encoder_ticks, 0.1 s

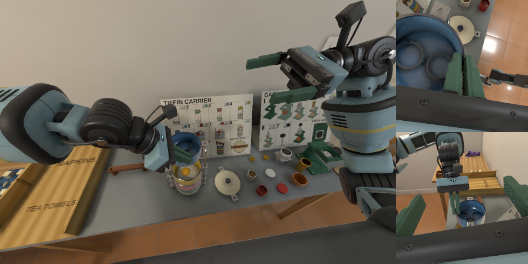R joints 70 40 -6 111 -56 79 -39, 430 -179 454, -2 99 -12, 99 4 17, 110. L joints 126 37 -100 125 -86 42 6, 394 -7 251, 7 -64 -76, -99 -13 2, 4. Torso joints 436. Base. Head -7 45. Camera 178 -10 570, 70 -9 -71, -13 -99 0
2841,2500,1981,3314,1408,2944,1600,110,3479,2471,911,3473,1066,2529,2118,4,436,0,0,2048,1965,2559

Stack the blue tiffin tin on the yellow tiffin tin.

2841,2500,1982,3315,1409,2944,1600,110,3486,2469,908,3488,1047,2530,2142,0,436,0,0,2048,1965,2559
